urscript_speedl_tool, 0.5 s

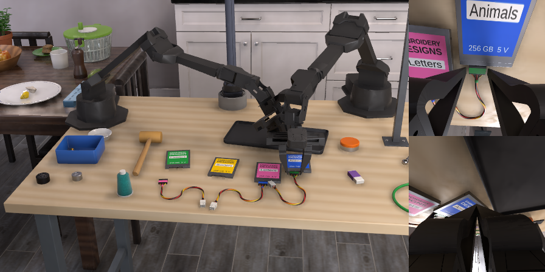R 215 698 1370, 48 80 -35, 60 -1 80, 0. L 215 719 1250, -1 99 -15, 99 0 -11, 32. Camera 1534, -2 44 90, 100 4 0

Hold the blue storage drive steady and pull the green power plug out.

speedl(in_tool([-0.011, -0.010, 0.008, -0.01, 0.05, -0.03]), a=5) # right
rq_move(255) # right
speedl(in_tool([-0.003, 0.001, 0.001, -0.01, 0.18, 0.01]), a=5) # left
rq_move(147) # left
